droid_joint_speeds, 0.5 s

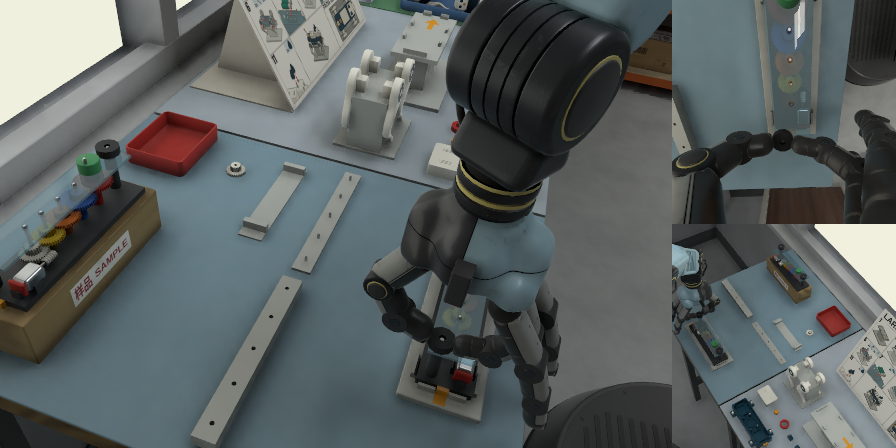R joints 15 30 49 120 -33 44 -116, 551 232 67, 0 0 -100, -99 16 0, 19, tips 0 -24 158, 30 95 176, 0 19 159, -30 95 176. Torso joints 372. Camera 595 589 502, 15 -74 -66, -96 -26 8

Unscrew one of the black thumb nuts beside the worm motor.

[0.19, 0.14, 0.27, 0.00, -0.23, 0.11, -0.97, 0.88, 0.000, -0.015, 0.005, 0.000, 0.000, 0.000, 0.000, 0.020, 0.009, 0.000, 0.000, 0.000, 0.000]
